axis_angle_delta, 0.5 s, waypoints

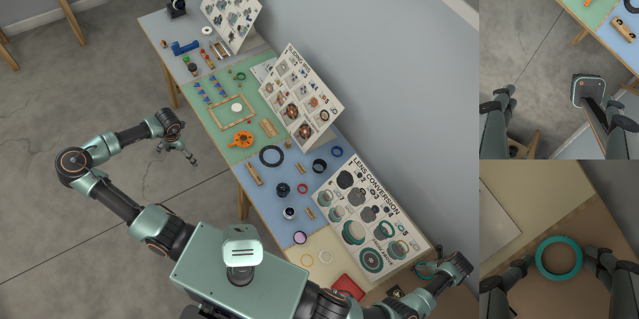R 482 -621 18, 12 5 -99, 38 -92 0, 78, tips 0 -48 145, 12 47 147, -12 46 146. L 394 423 274, 0 0 -100, 0 -100 0, 126, tips 0 75 145, 12 -74 147, -12 -74 147. Base. Camera -124 -65 1535, 43 19 -88, 43 -90 1

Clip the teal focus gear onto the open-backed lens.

right position: 0.0 0.0 -0.2; rotation: 0.75 0.60 -0.29 0.2; gripper: 6.5; thumb: 0.0 0.7 -0.5; index: 0.0 -0.7 -0.5; middle: 0.0 -0.8 -0.8
left position: 0.1 -0.1 0.0
base: 0.0 0.0 0.0
